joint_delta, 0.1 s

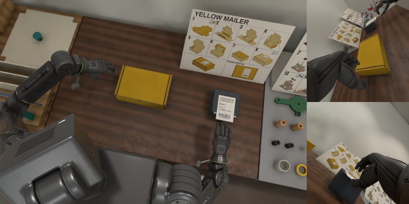R joints -41 0 34 114 -46 36 65, 320 -362 878, 84 2 -54, 54 2 84, 30, tips 12 18 105, 18 60 105, 4 61 105, -10 61 102, -24 63 92. L joints 22 49 -29 122 68 -67 -17, 435 150 941, 4 -7 -100, -49 87 -9, 50, tips 13 -8 104, 18 -70 106, 4 -71 105, -10 -71 102, -23 -73 92. Torso joints 762. Base. Camera 104 -131 1830, 28 6 -96, 20 -98 0

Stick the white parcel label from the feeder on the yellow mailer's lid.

R552522517410560538446501t500500500i500500500m500500500l500500500 L499500500499500501499499t500500499i500500500m500500500r500500500l500500500
